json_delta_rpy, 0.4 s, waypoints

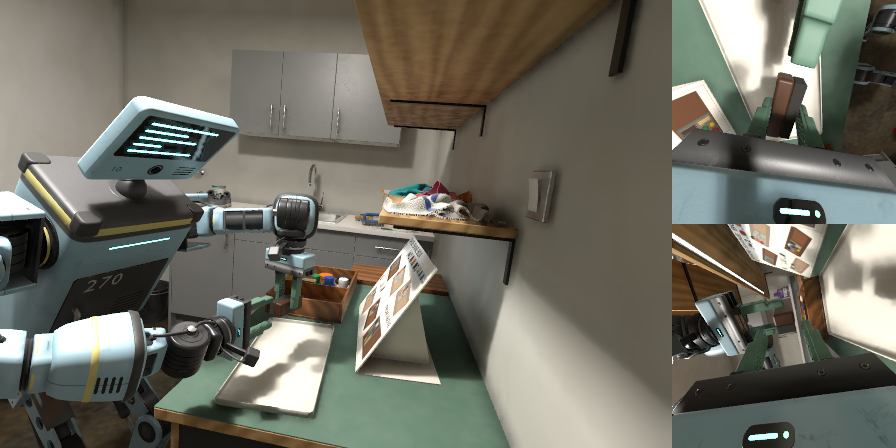R 545 12 932, 12 99 0, 0 0 -100, 48. L 556 83 940, -1 1 -100, -99 13 1, 33. Base. Camera 959 -644 1259, -37 92 -15, 92 39 9

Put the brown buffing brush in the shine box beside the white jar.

{"right": {"position": {"x": 7.0, "y": 46.3, "z": -1.0}, "rotation": {"roll": 0.0, "pitch": 0.0, "yaw": -0.2}}, "left": {"position": {"x": 0.0, "y": 0.1, "z": 0.1}, "grip": 0.00}}
